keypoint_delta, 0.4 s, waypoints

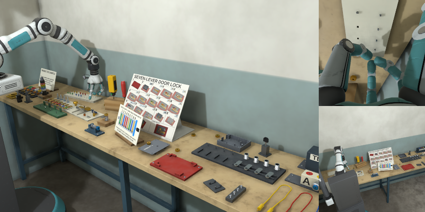R -474 708 2181, 0 100 0, 99 0 11, 8, tips 0 -12 133, 113 -37 129, 8 10 133, -8 10 132, -113 -37 129. Base. Camera 750, -2 35 94, 100 5 0

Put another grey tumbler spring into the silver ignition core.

R502531506504500501495500501t500500500i500500500m499500499r500501500l500500500 B500500500
